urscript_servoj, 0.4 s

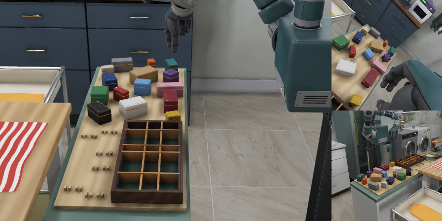R joints 146 21 -121 113 119 -102 150, 409 -92 1102, 0 1 -100, 17 -99 -1, 22, tips 15 28 124, 24 65 125, 6 66 125, -10 40 66, -21 39 60. Torso joints 628. Base. Camera 411 1326 1647, 1 -88 -47, -100 -2 1
servoj([2.5467, 0.3700, -2.1105, 1.9716, 2.0843, -1.7882, 2.6173])
rq_move(197)
set_thumb([0.015, 0.028, 0.124])
set_index([0.024, 0.065, 0.125])
set_middle([0.006, 0.066, 0.125])
set_ring([-0.010, 0.040, 0.066])
set_little([-0.021, 0.039, 0.060])
set_torso([0.628])
set_base([0.000, 0.000, 0.0000])

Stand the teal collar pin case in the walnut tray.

servoj([2.5979, 0.6273, -2.1999, 2.0826, 1.9293, -1.8273, 2.4815])
rq_move(120)
set_thumb([0.015, 0.012, 0.124])
set_index([0.024, 0.082, 0.125])
set_middle([0.006, 0.082, 0.125])
set_ring([-0.010, 0.040, 0.065])
set_base([0.000, 0.000, 0.0005])
